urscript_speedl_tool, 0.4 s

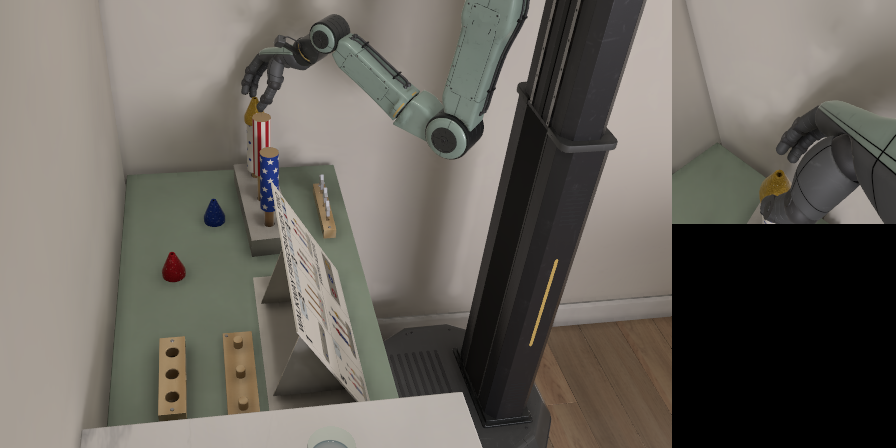R -141 920 1617, -43 88 -21, -43 1 90, 57, tips 20 18 149, 31 94 150, 8 94 150, -13 49 79. Base. Camera 1195, 3 63 78, 100 -5 0

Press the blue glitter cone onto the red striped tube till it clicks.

speedl(in_tool([0.105, -0.006, 0.013, -0.11, -0.11, 0.20]), a=5)
rq_move(131)
set_thumb([0.000, 0.000, 0.000])
set_index([0.000, 0.000, 0.000])
set_middle([0.000, 0.000, 0.000])
set_ring([0.000, 0.000, 0.000])
set_base([0.000, 0.000, 0.000])
